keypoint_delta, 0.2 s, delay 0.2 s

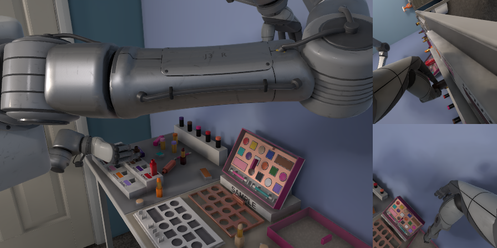R 214 191 807, 0 100 0, 71 0 71, 104, tips 9 -10 133, 25 112 135, 7 113 135, -11 113 131. L -193 543 1026, 82 20 54, -55 0 83, 6, tips 16 -34 134, 17 -64 136, 7 -49 68, -11 -46 60. Camera 614, -1 39 92, 100 3 0

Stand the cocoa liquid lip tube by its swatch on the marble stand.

R500500500500500500500500500 L501502499497501505502501498t500503500i500498499m500500500r500500500
